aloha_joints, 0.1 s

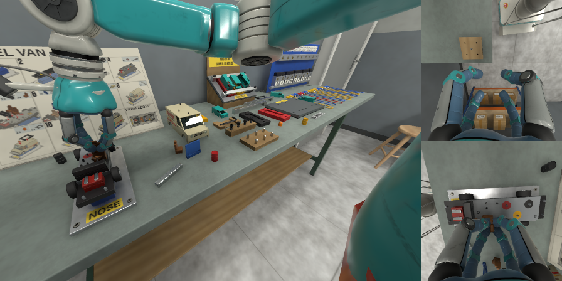R joints 69 28 -62 90 73 -85 124, 472 -36 94, 7 19 -98, 60 -79 -12, 5, tips 0 -9 122, 9 0 122, 0 10 123, -9 0 123. L joints 116 81 -105 127 -69 74 -80, 353 279 239, 0 0 -100, -78 -62 0, 44, tips 0 29 123, 29 0 123, 0 -28 123, -29 0 123. Torso joints 486. Base. Head -41 32. Camera 145 -58 251, 64 -55 -53, -65 -76 0
[2.032, 1.414, -1.841, 2.224, -1.197, 1.298, -1.400, 0.35, 0.000, 0.029, 0.123, 0.029, 0.000, 0.123, 0.000, -0.028, 0.123, -0.029, 0.000, 0.123, 1.213, 0.491, -1.073, 1.572, 1.280, -1.477, 2.170, 0.04, 0.000, -0.009, 0.122, 0.009, 0.000, 0.122, 0.000, 0.010, 0.123, -0.009, 0.000, 0.123, 0.486, 0.000, 0.000, 0.000, -0.707, 0.557]

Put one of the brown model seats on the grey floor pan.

[2.032, 1.413, -1.841, 2.224, -1.197, 1.298, -1.400, 0.35, 0.000, 0.029, 0.123, 0.029, 0.000, 0.123, 0.000, -0.029, 0.124, -0.029, 0.000, 0.123, 1.207, 0.488, -1.077, 1.568, 1.275, -1.472, 2.168, 0.00, -0.001, 0.012, 0.107, -0.030, 0.004, 0.081, -0.001, -0.030, 0.078, 0.032, 0.003, 0.076, 0.486, 0.000, 0.000, 0.000, -0.707, 0.557]
